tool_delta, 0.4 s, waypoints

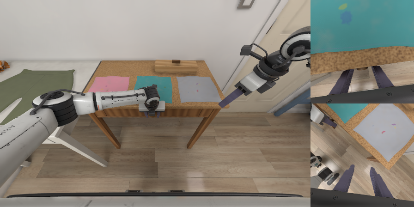R 310 358 312, -11 98 18, 82 -1 57, 49. L -16 575 382, 0 97 26, 100 0 0, 55. Base. Head 0 50. Camera 1296, 0 77 64, 100 0 0

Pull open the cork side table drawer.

R500500500 L500500499500500500445 B500500500 E501500
